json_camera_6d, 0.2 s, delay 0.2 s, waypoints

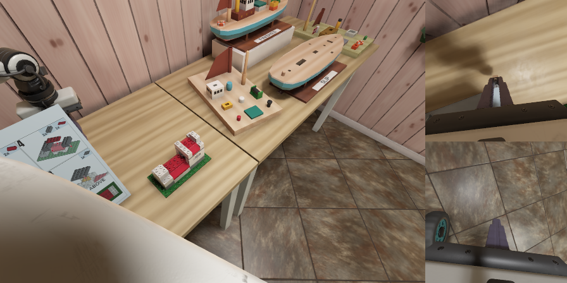R 385 798 611, 32 53 78, 85 20 -49, 0. L -422 -6 632, 1 62 79, 84 -43 33, 14. Base. Head 25 52. Camera 1306, 0 -62 -79
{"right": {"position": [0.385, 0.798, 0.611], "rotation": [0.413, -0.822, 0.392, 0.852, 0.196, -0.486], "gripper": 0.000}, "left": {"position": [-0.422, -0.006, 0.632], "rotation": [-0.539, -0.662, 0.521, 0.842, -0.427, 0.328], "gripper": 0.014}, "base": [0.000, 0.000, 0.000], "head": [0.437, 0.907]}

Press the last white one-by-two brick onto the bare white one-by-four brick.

{"right": {"position": [0.385, 0.798, 0.610], "rotation": [0.413, -0.822, 0.393, 0.852, 0.196, -0.486], "gripper": 0.000}, "left": {"position": [-0.333, -0.054, 0.646], "rotation": [-0.530, -0.666, 0.525, 0.848, -0.416, 0.329], "gripper": 0.000}, "base": [0.000, 0.000, 0.000], "head": [0.429, 0.905]}
